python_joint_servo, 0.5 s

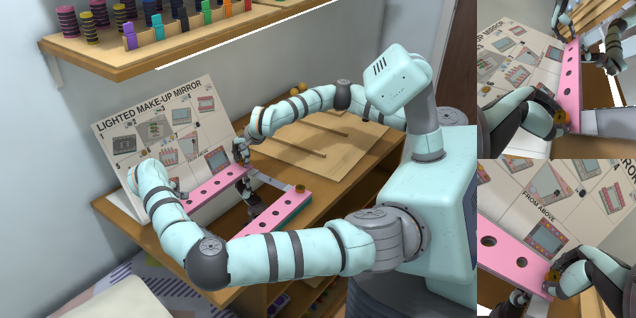R joints 109 34 -73 87 94 -113 129, 634 -2 47, -1 1 -100, 96 -29 -1, 20, tips 16 24 104, 18 57 106, 3 56 105. L joints 90 75 -62 80 132 -71 -14, 655 281 47, 0 0 -100, -58 81 0, 20, tips 13 -23 104, 17 -57 105, 3 -55 104. Torso joints 96. Base. Camera -13 803 754, 53 -64 -56, -79 -61 -5
right.servo_j([1.907, 0.595, -1.277, 1.514, 1.636, -1.974, 2.254])
right.gripper.move(0.020)
right.move_thumb(0.016, 0.024, 0.104)
right.move_index(0.018, 0.057, 0.106)
right.move_middle(0.003, 0.056, 0.105)
left.servo_j([1.566, 1.315, -1.077, 1.396, 2.297, -1.247, -0.240])
left.gripper.move(0.020)
left.move_thumb(0.013, -0.023, 0.104)
left.move_index(0.017, -0.057, 0.105)
left.move_middle(0.003, -0.055, 0.104)
torso.move(0.096)
base.move(0.000, 0.000, 0.000)

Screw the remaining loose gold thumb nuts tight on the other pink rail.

right.servo_j([2.067, 0.446, -1.477, 1.260, 2.000, -2.215, 2.829])
right.gripper.move(0.005)
right.move_thumb(0.014, 0.036, 0.100)
right.move_index(0.017, 0.045, 0.102)
right.move_middle(0.003, 0.052, 0.103)
left.servo_j([1.597, 1.131, -1.006, 1.059, 2.630, -1.724, -0.683])
left.gripper.move(0.005)
left.move_thumb(0.014, -0.038, 0.100)
left.move_index(0.017, -0.047, 0.102)
left.move_middle(0.003, -0.053, 0.104)
